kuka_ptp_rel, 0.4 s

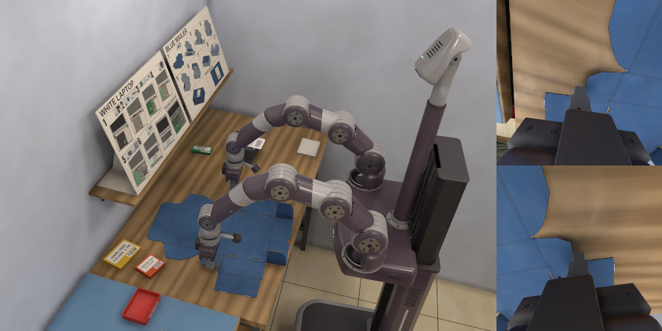R joints -1 49 14 74 0 44 1, 549 -183 839, -1 0 -100, 0 -100 0, 0. L joints 3 47 16 74 0 43 -2, 544 210 839, -1 -1 -100, 1 -100 1, 0. Torso joints 666. Base. Camera 259 1304 2174, 12 -77 -62, -98 -19 4

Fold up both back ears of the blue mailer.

R: PTP_REL {A1 0.01, A2 2.85, A3 0.90, A4 -1.29, A5 0.00, A6 -2.48, A7 -0.01}
L: PTP_REL {A1 0.01, A2 2.90, A3 0.85, A4 -1.38, A5 0.03, A6 -2.40, A7 -0.05}
L: GRIP(0.4)
